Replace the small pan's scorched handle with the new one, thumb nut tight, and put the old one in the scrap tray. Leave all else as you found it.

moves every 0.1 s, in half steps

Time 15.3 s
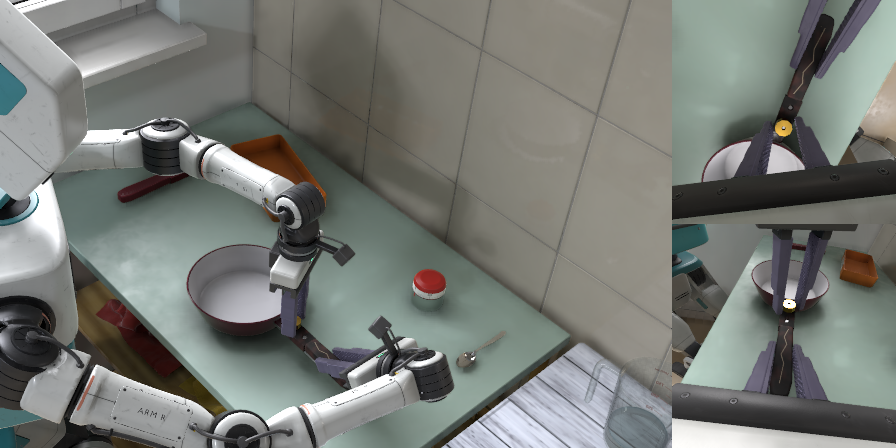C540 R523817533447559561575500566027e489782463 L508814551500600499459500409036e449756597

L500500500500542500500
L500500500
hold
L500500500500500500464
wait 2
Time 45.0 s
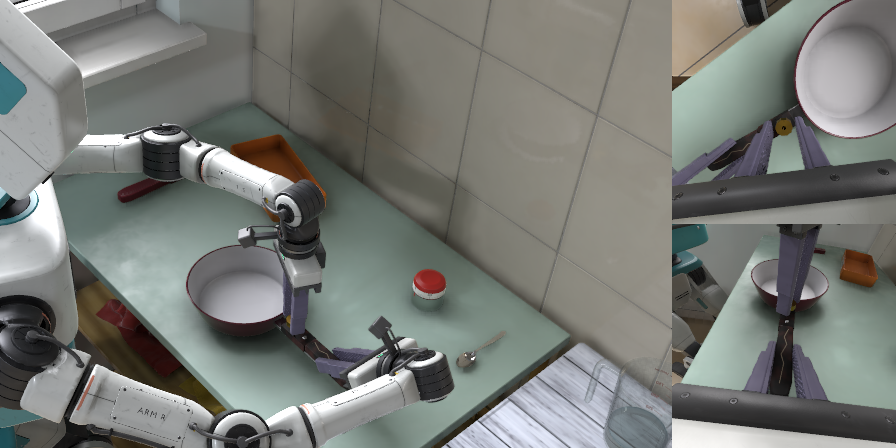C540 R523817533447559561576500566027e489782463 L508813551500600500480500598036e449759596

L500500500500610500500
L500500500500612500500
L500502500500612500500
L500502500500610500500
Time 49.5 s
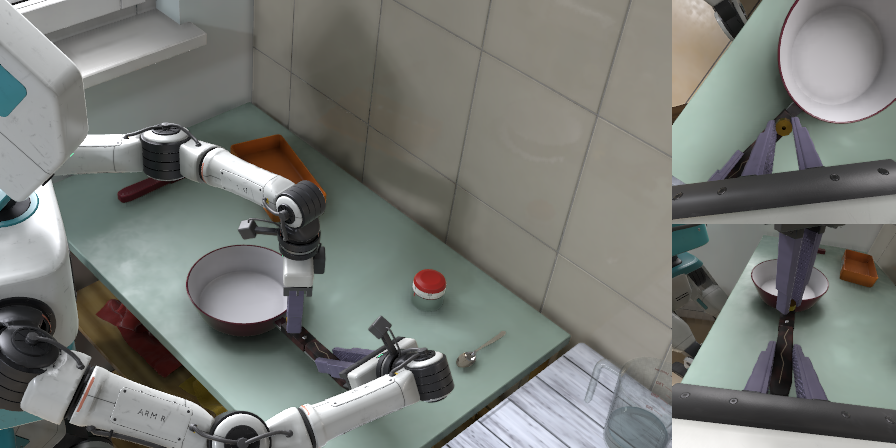C540 R523817533447559561576500566027e490783463 L508814551500600500485500599025e449758596

L500502500500388500500
L500502500500388500500
L500502500500388500500
L500502500500390500500e502510496
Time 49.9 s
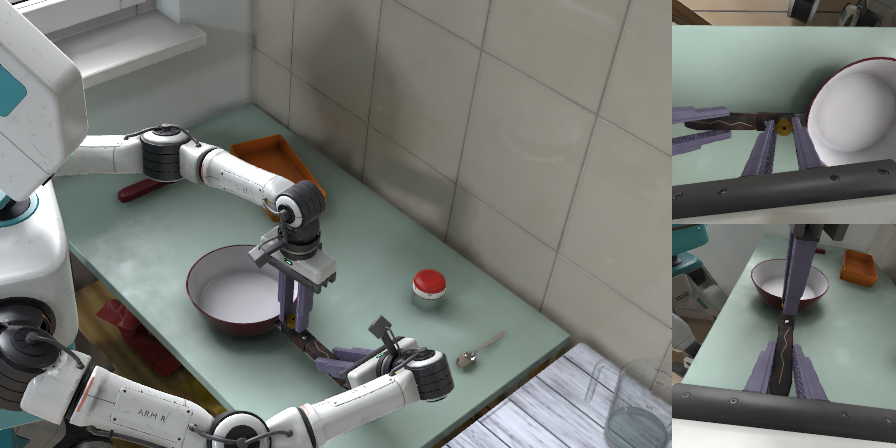C540 R523817533447559561576500566027e489782463 L508814551500600500416500555025e449759596

L500500500500390500500
L500500500500388500500
L500502500500388500500
L500502500500390500500
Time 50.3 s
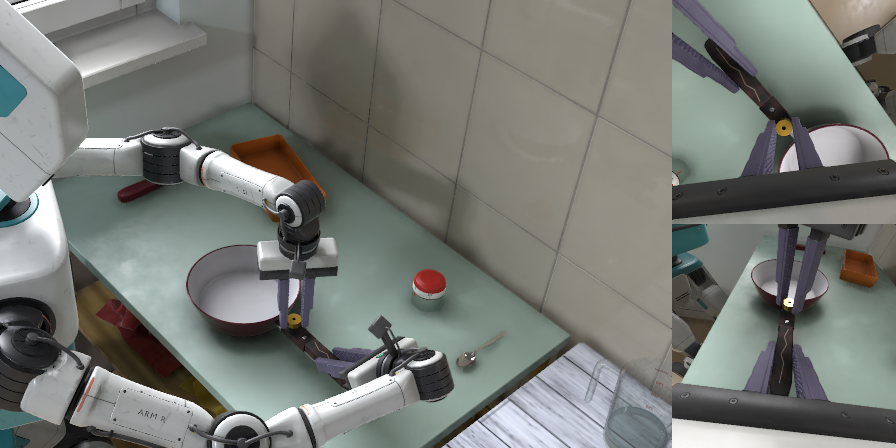C540 R523817533447559561575500566027e490783463 L508814551500600500403500474025e449761596

L498502499500398500500
L499502497500436500500
L500502500500476500500
hold
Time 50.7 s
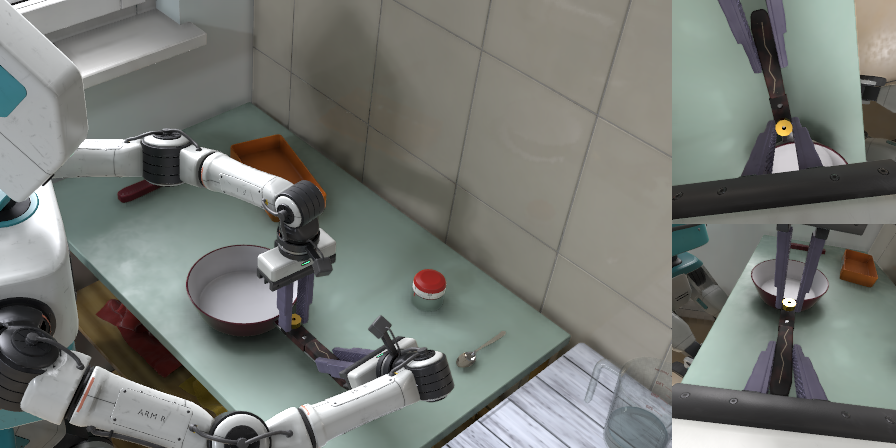C540 R523817533447559561576500566027e490783463 L508814551500600500421500439025e449761596

hold
L500498500
L500492500500502500500
L500480500500506500500
L503470499500508500500
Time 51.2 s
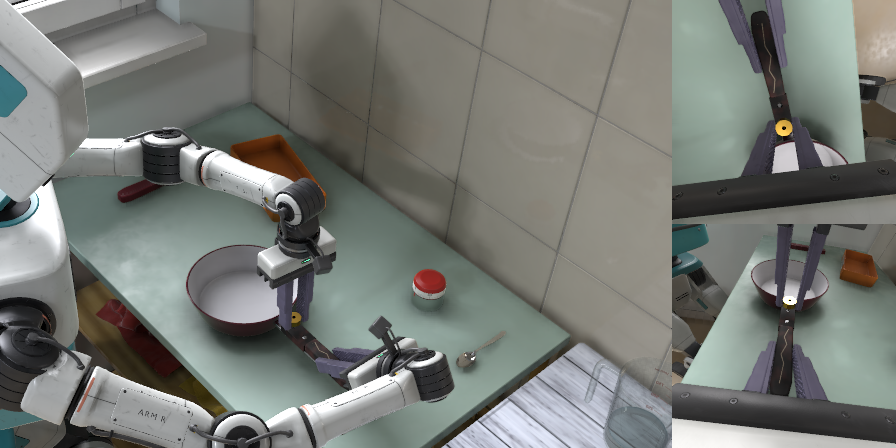C540 R523817533447559561576500566027e490783463 L508812551500600500420500440025e449760596

L512458499497508497500
L522446501493508490500
R500496500 L537436501490508482500
R500490500 L552428502488508477500
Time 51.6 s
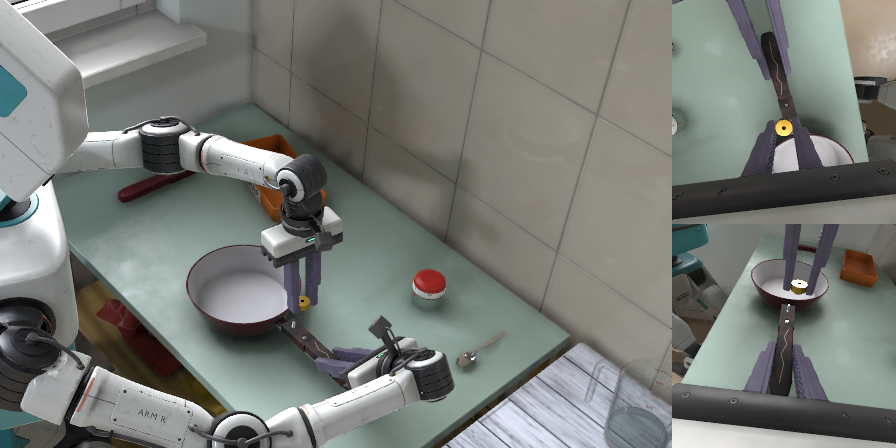C540 R523816533447559561575500566027e490783463 L512800551507600495416503445025e449754596

R500480500 L562422504486506474500
R500474500 L568418505483506470500
R500468500 L571416504481506469500
R500466500 L572416502481504469500
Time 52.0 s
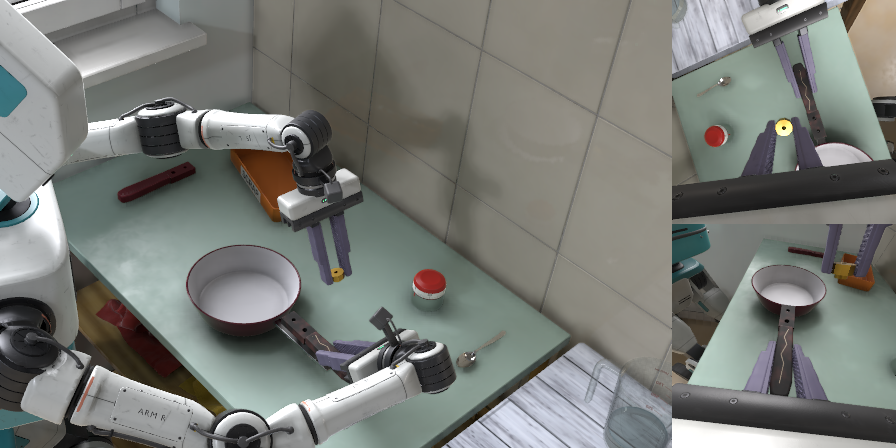C540 R523811533447559561575500566027e490781462 L527783551526595482415514448025e448747598

R500464500 L570416501481504469500
R498464499 L567416502484504468500
R498472499 L561426501485504471500
R500482500 L550440501487504476500
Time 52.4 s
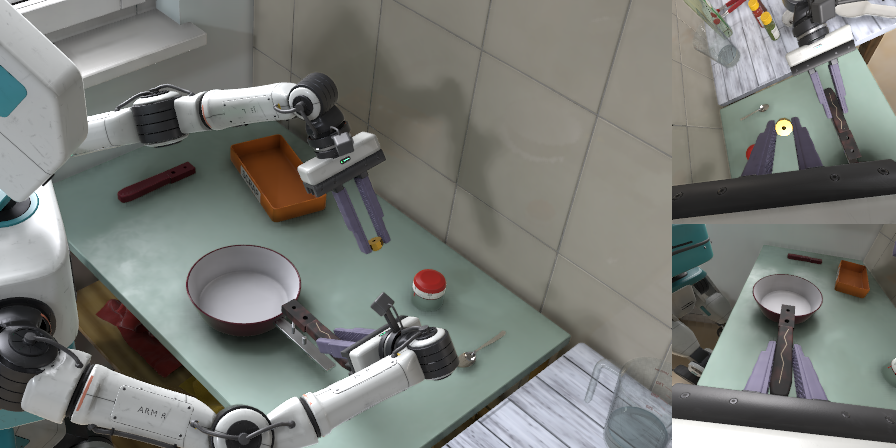C540 R523804533447559561575500566027e491778462 L541765552545584469418525449025e447741597

R502492501 L534458502491502485500
L522472501495500491500
R500500500 L511486501498500495500
hold
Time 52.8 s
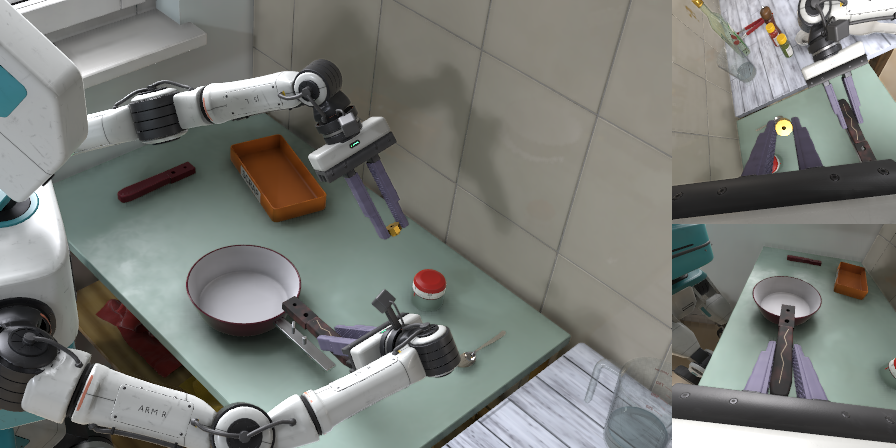C540 R523803533447559561576500566027e491777462 L546758552551578465420529448025e447738595

hold
hold
hold
Re501486492
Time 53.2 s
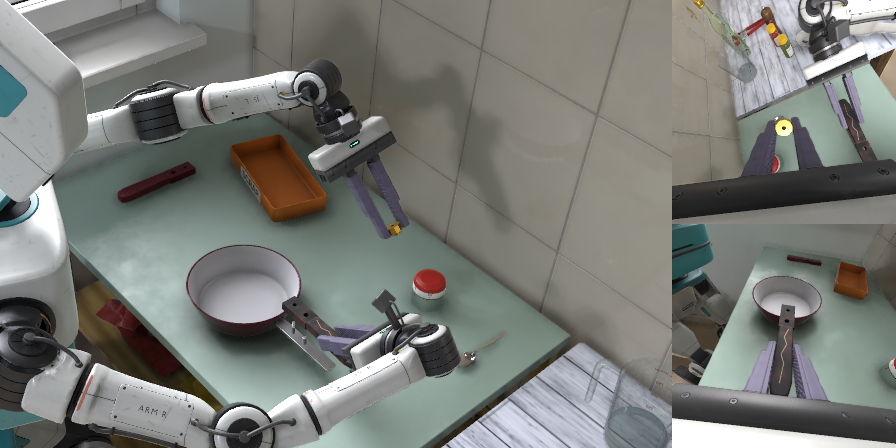C540 R523803533447559561575500566027e491777462 L546758552551578465420530448025e447739595

Re503476484
Re503476484
Re503480488
Re503478488 L500500500e502508496
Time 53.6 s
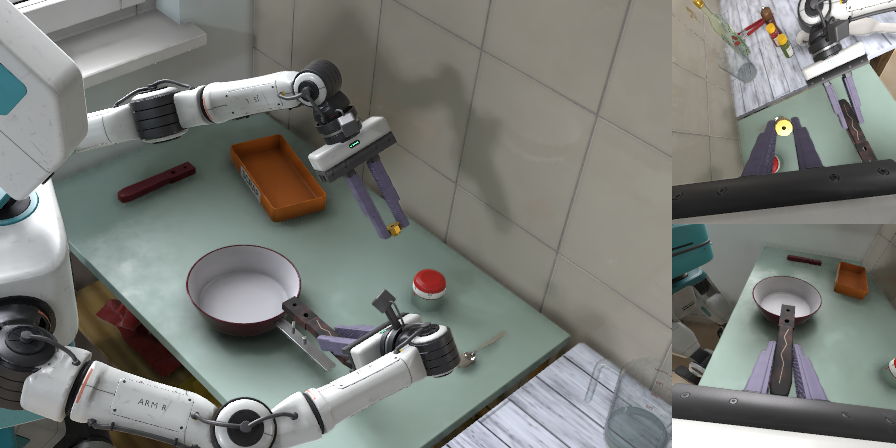C540 R523803533447559561575500566027e492772459 L546758552552578465420530448025e447739596

Re503476488
hold
hold
hold
B500500501
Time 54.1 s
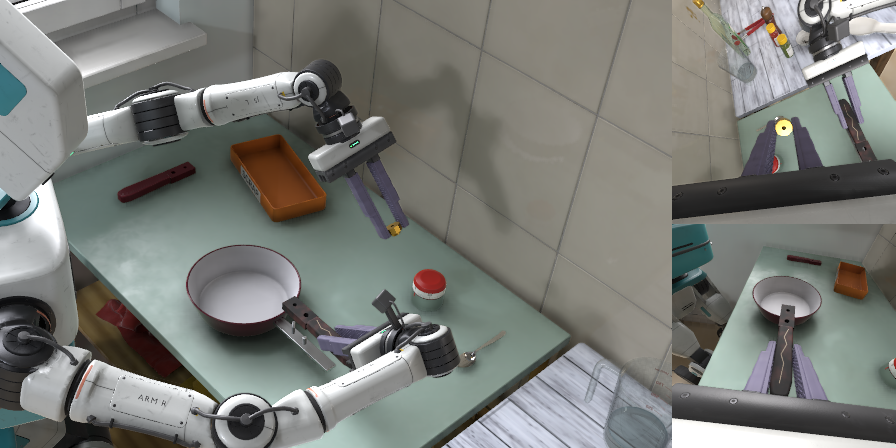C540 R523803533447559561576500566027e492769458 L546759552551578465420530448025e447740595

B499500505
B499500514
B498500524
B498500534
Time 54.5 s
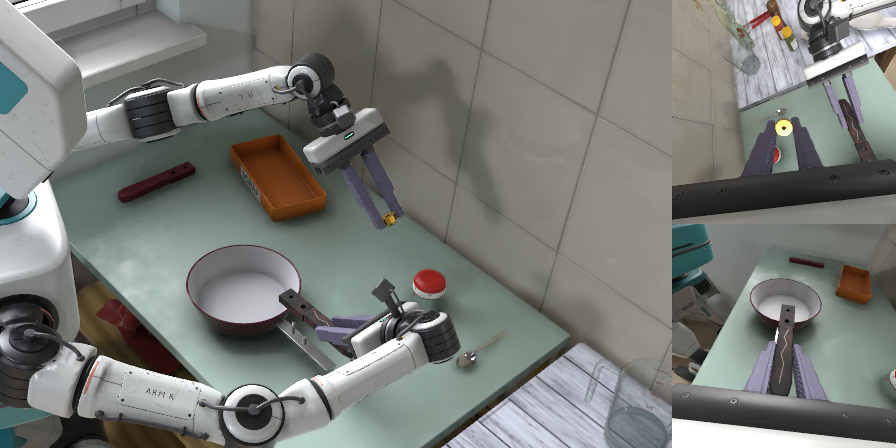C540 R522803540444559558572500569027e494769462 L544759560553578468423530444025e444739597

R499500502 L498500504 B497500543
B496500551
R499498502 B496500559
R499498502 B496500565
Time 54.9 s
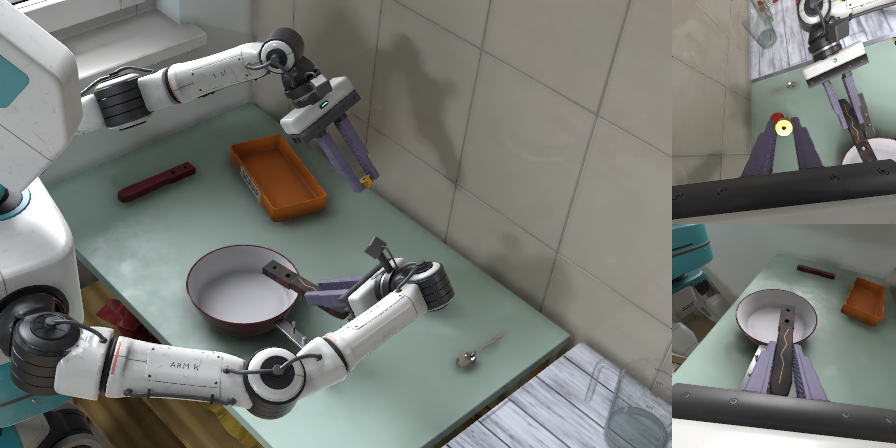C540 R515803562435559548560500580027e501769479 L534759586558578477433530432025e430740606

L499500502 B495499570
B494499574
B494500578
B495500579
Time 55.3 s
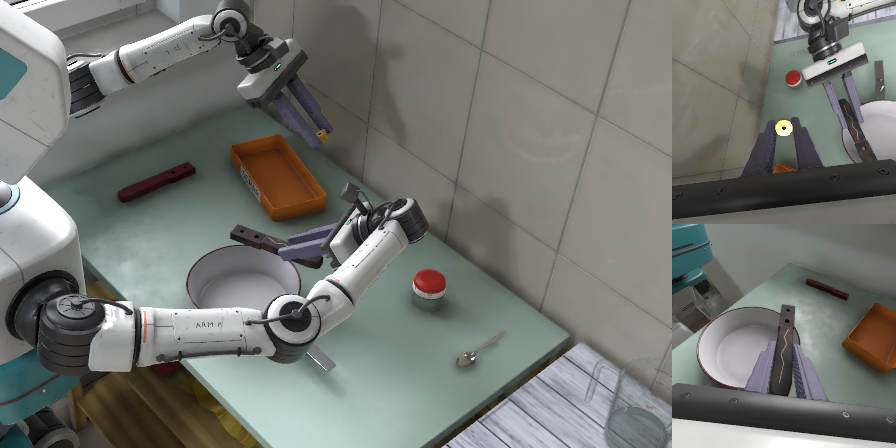C540 R500803591426559532540500592027e505769505 L513759618562578490450530419025e408740613

R499500502 B495499580
B495499579
B494500576
B495500572
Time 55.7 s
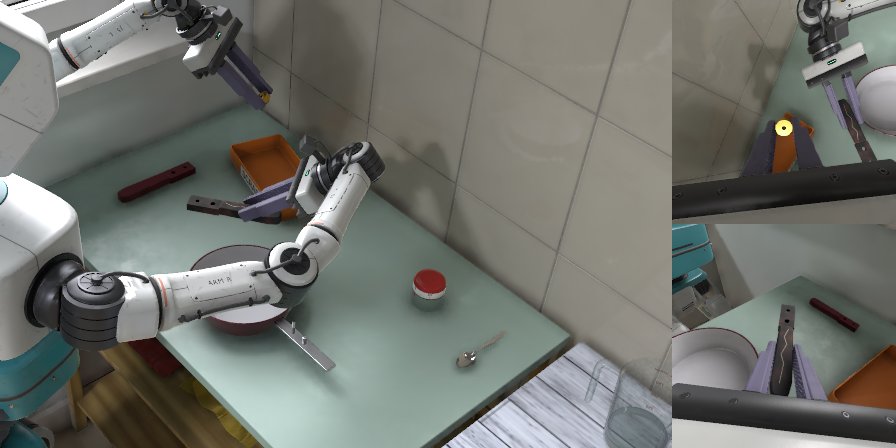C540 R479803615420559513517500599027e503769534 L485759645562578505471529409025e384740616

B495500568
B496500563
R501500498 B496500556
B497500547
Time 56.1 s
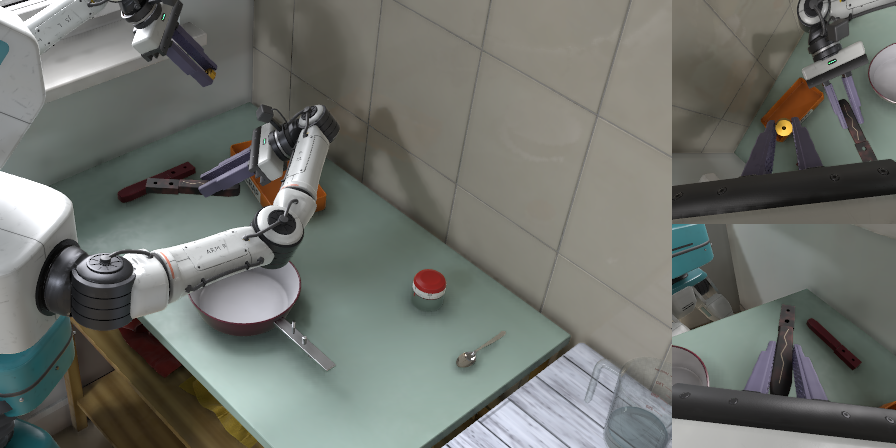C540 R458803630419559498498500600027e497769556 L459759661560578517488529405025e364740613

L503500499 B497500539
B498500530
B499499520
R503500499 L503498499 B499500510
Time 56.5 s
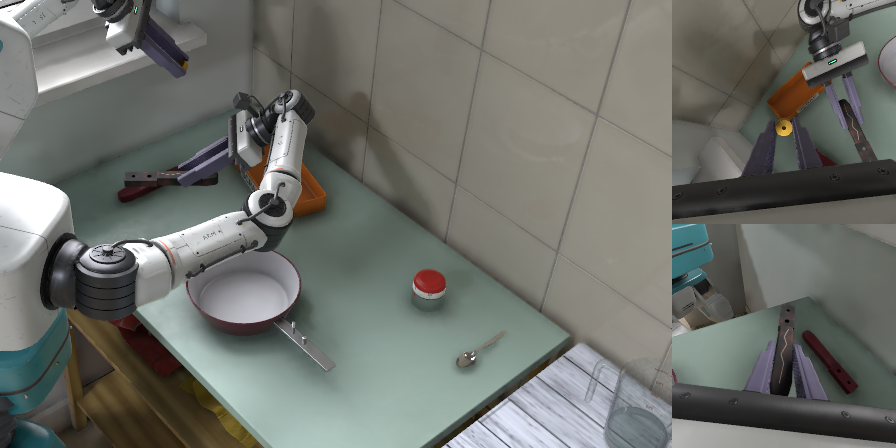C540 R449803636420559492490500600027e493769567 L447759666559578521496529405025e355740611

L505500498
hold
L500500500
hold
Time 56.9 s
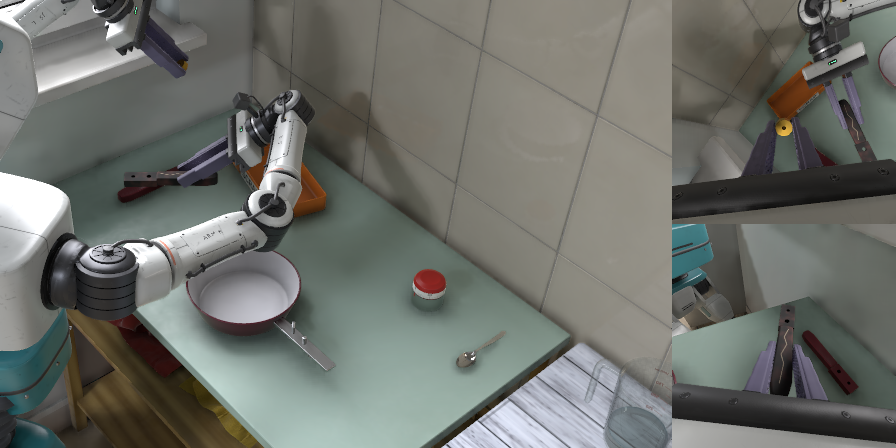C540 R449803636420559492490500600027e493769567 L448759666558578522496530405025e355739610

hold
R505500502500504500500
R512500508500508500500
R525500513500516500500
R536500518500524500500
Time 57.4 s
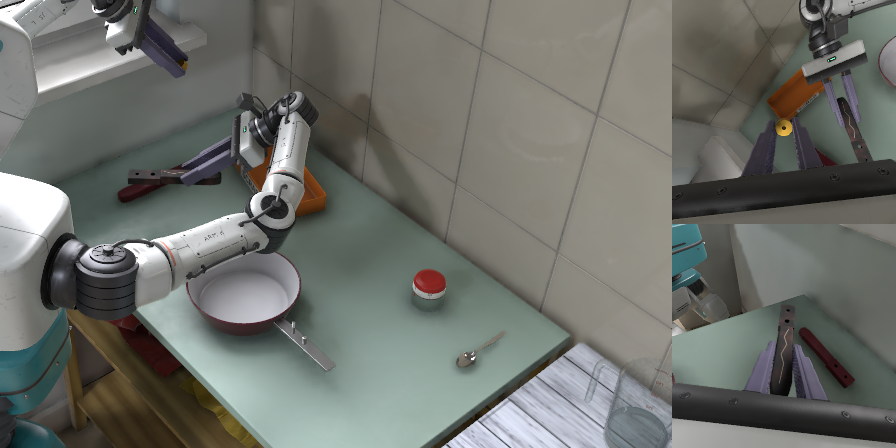C540 R451803637419559497497500600027e494770565 L447759666559578522496530405025e355740610

R545500523500530500500
R551500528500534500500
R555502529502536501500
R557502530502536501500
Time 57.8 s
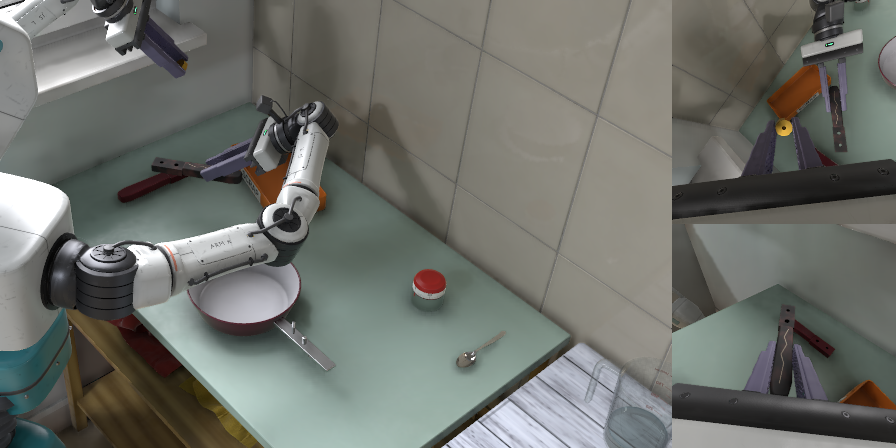C540 R462803643421559517521500598027e500770558 L447759666559578521496529405025e355740610

R557500530500536500500
R557500530500536500500
R557502528500536500500
R560502527500536500500
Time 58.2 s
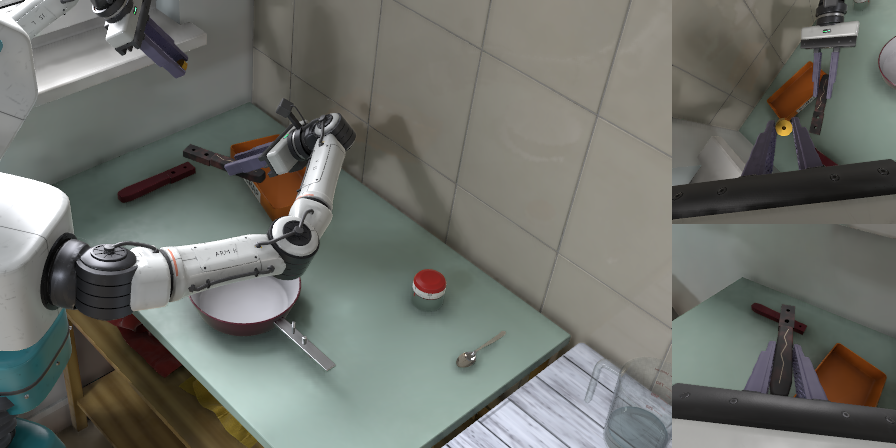C540 R475804649429559538547500588027e504771551 L447759666559578521496529405025e355740610

R560500527500536500500
R557500528500536500500
R558504527500536500500
R558506527502536501500
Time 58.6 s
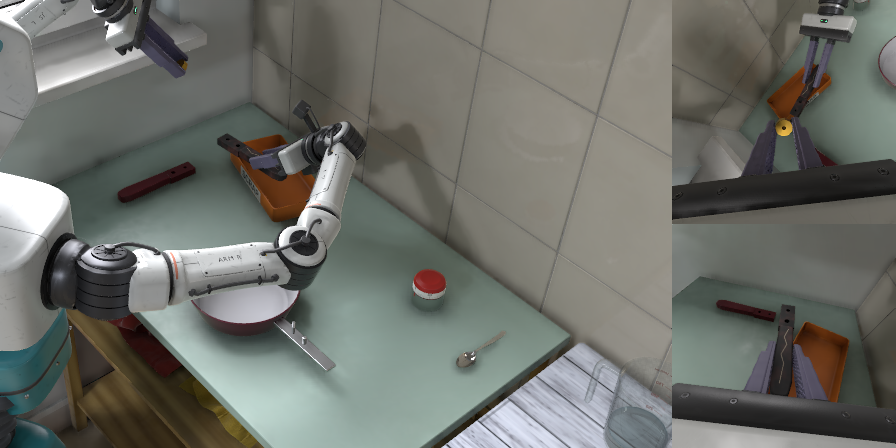C540 R488804655442559556569500572027e507771545 L447759666559578522496530405025e355740610

R555514525502536501500
R549522522501536498500
R541526516500532500500
R532524512500526500500
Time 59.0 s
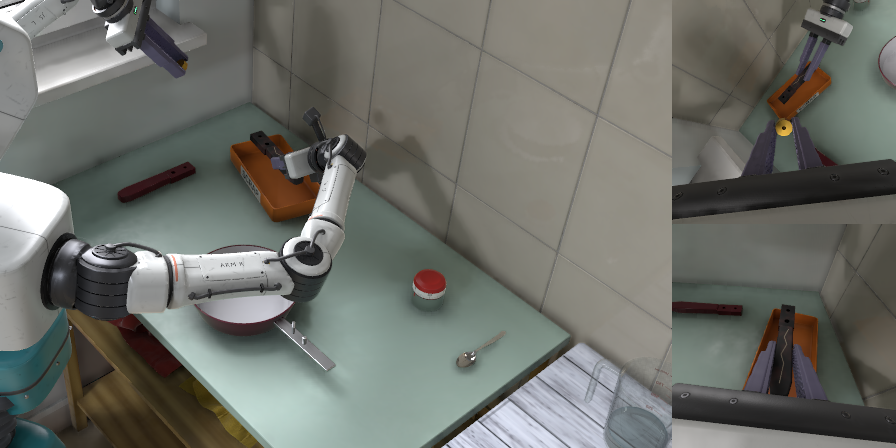C540 R499808660458559569585500552027e509772540 L447759666559578522496530405025e355740610

R523522508500518500500
R513514506500512500500
hold
hold
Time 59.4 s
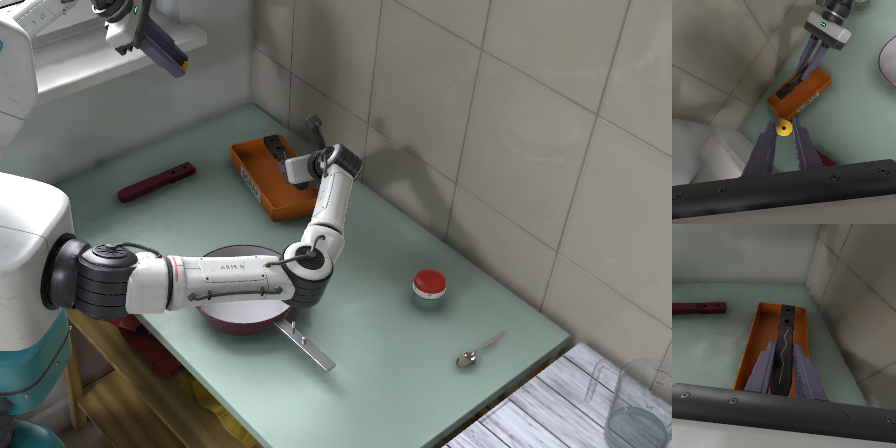C540 R502811661465559573590500543027e510773538 L447759666559578522496530405025e355740610

R500500500
hold
R499500502
R493510506
R487522509500498500500
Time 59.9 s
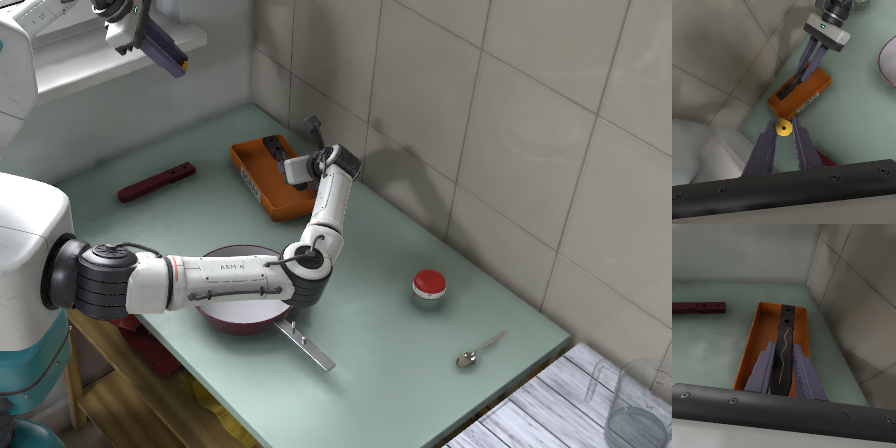C540 R501813662465559573590500543027e510773539 L447759666559578522496530405025e355740610

R482540511500496500500
R483552514500496500500
R487552509
R497542503
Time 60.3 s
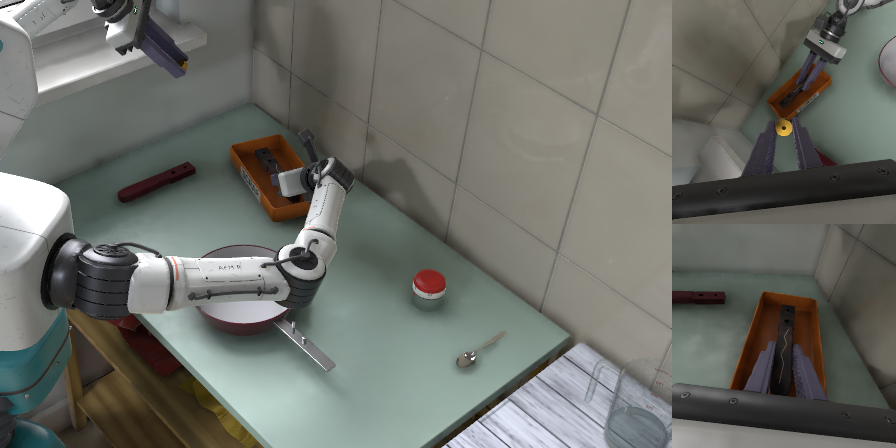C540 R498823664463559572589500545027e507778542 L447759666558578522496530405025e355740610

R501528498
R500514500500500500517
hold
R500500500
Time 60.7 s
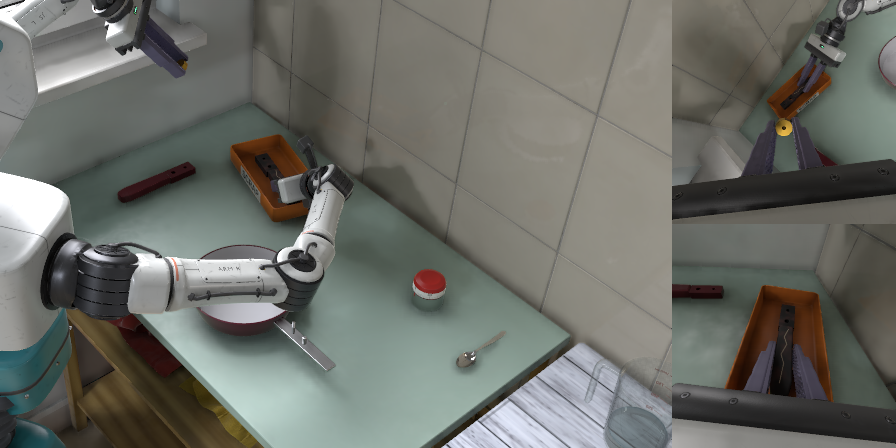C540 R498826664463559572589500545031e506779543 L447759666559578522496530405025e355740610

hold
hold
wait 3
R500492500
R500480500
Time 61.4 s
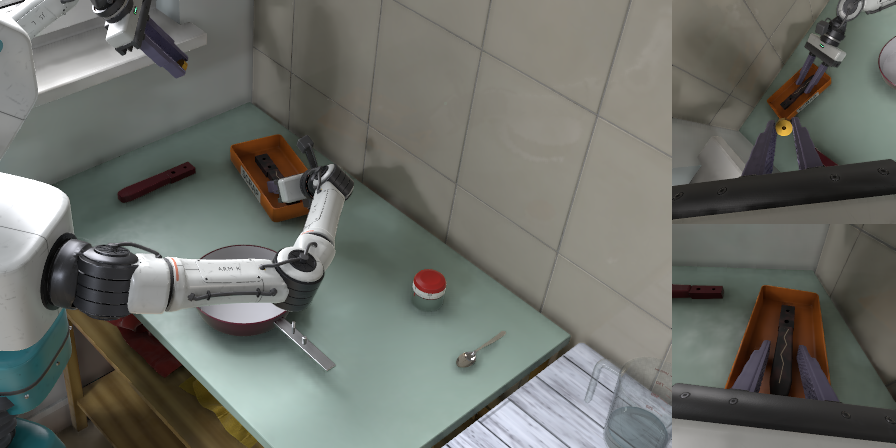C540 R498826664463559572589500545044e506779543 L447759666559578522496530405025e355740610

R498464499
R494448499501504498508
R485436500500512500500
R474432499500518500500
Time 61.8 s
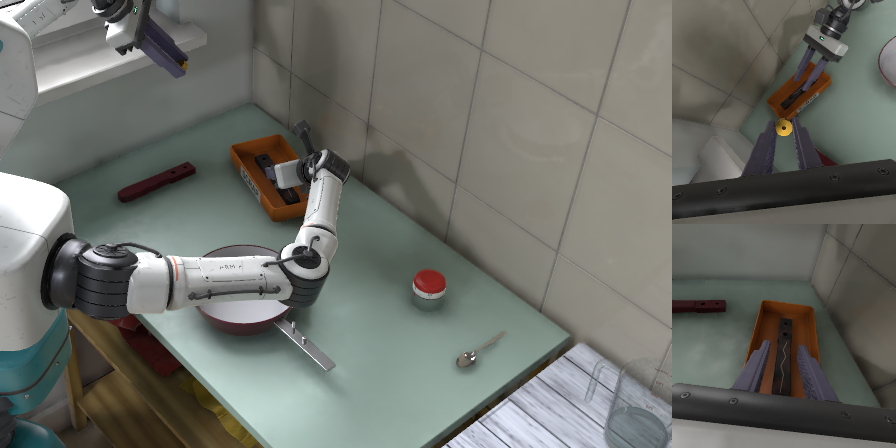C540 R497815664466559573591500542044e509774540 L447759666559578521496529405025e355740610

R461440498500526500500
R449456496500530500500
R436472495499532502500
R432484495501534503500
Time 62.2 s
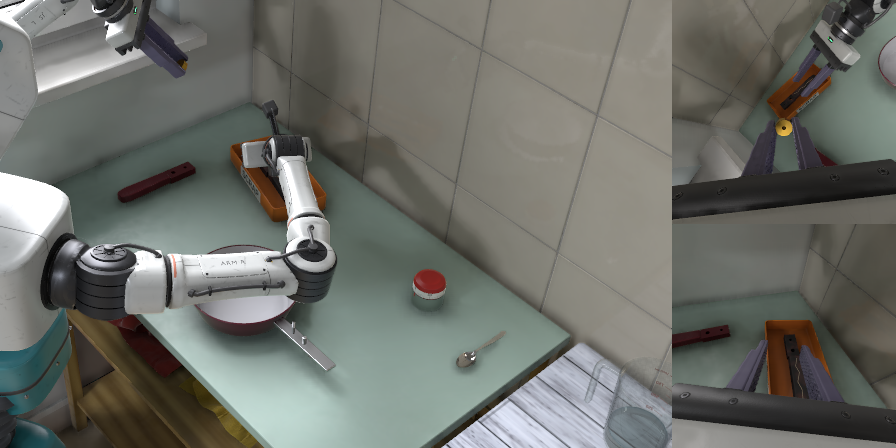C540 R486805663483559579598499522052e511767536 L447759666559578521496529405025e355740610

R427492495502534501500e488514525
R423498496502536501500e477528545
R423500496502538501500e471520559
R424498494502538501500e463510571
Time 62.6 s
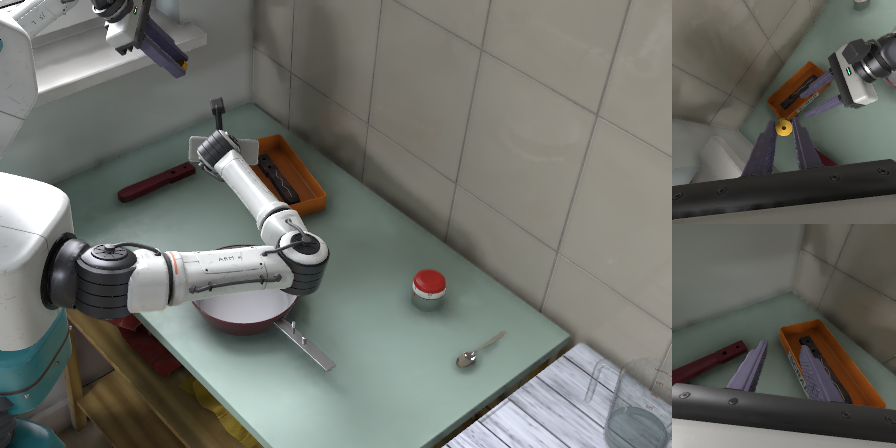C540 R469804662504558581600500495052e507771545 L447759666558578522496530405025e355739610

R422496493502538501500
R420500492502538501500
R421500490500536500500
R422500489500536500500e410504591
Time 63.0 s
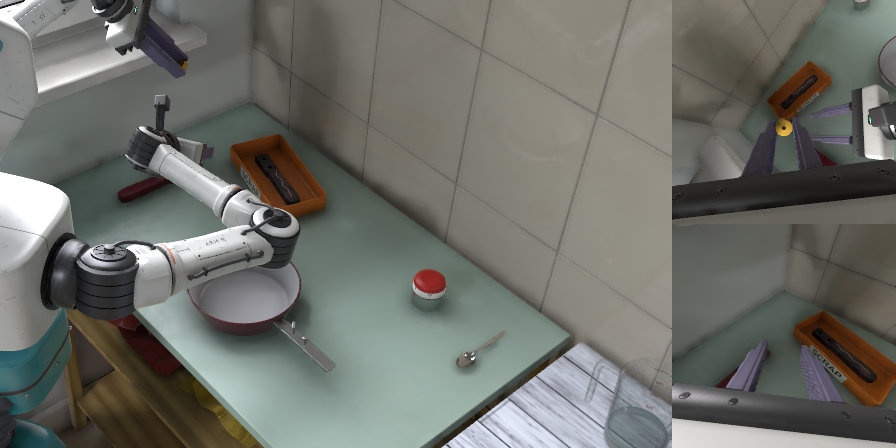C540 R451804661526557578595500468052e494775564 L447759666558578522496530405025e355739610

R422504489500538500500e403486588
R424510488500538500500e397470581
R431522488500536500500e394468568
R437534489501536498500e392478554
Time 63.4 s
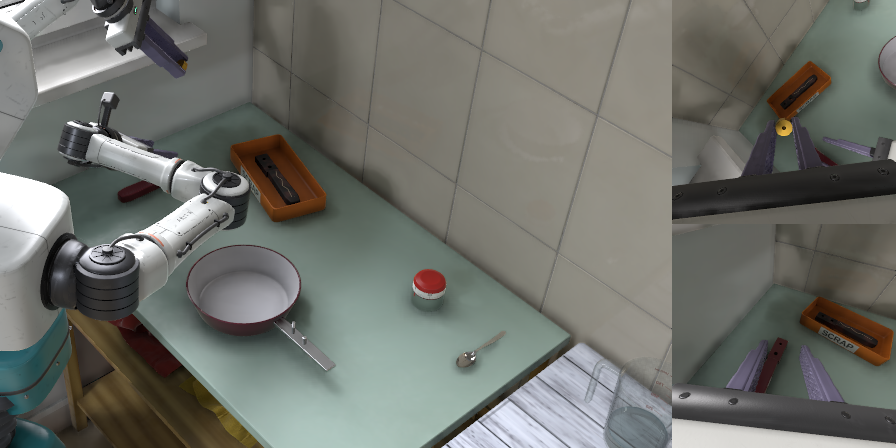C540 R435806658547557568582500443052e472770582 L447759666558578522496529405025e355739610

R449542488500532500500e400484540
R458542490500526500500e418488526
R472534494500520500500e438494516
R482524496499512502500e461496509
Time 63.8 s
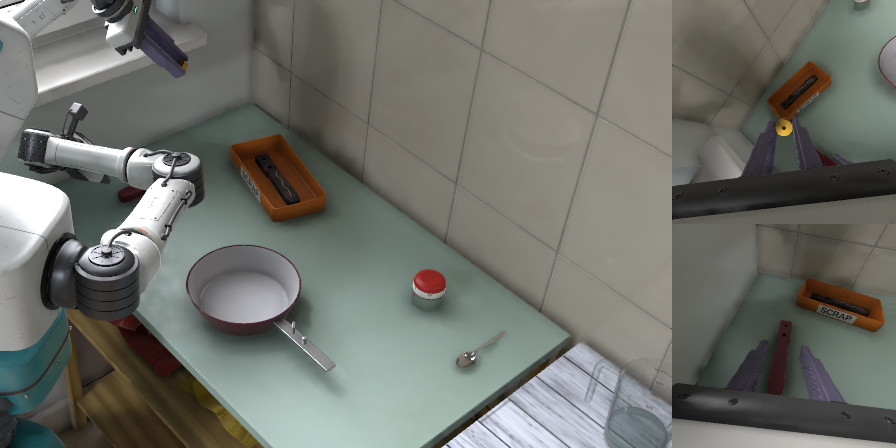C540 R426815657561556557568500427052e453767588 L447759666558578522496530405025e355739610

R493514497499506502500e483498503
R496504498
hold
L500500500
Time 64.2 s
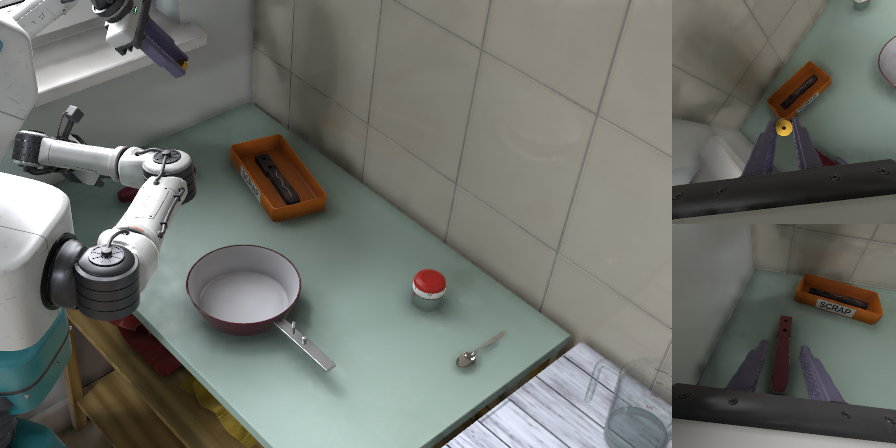C540 R425816656562556555566500425052e451767589 L447759666559578522496530405025e355739610

R502502501
R506512505e502494501
R512526512e499490502
R515536516e495494502
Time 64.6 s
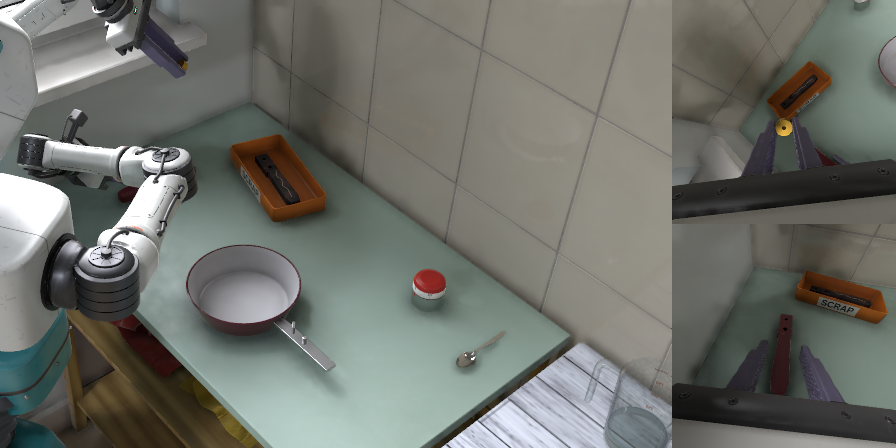C540 R426820658562556555566500425052e451766589 L448759666559578521496529405025e355740610

R514542513500500500500e492494503
R509538509e493500501
R506528507e493502501
R503514503e495498502
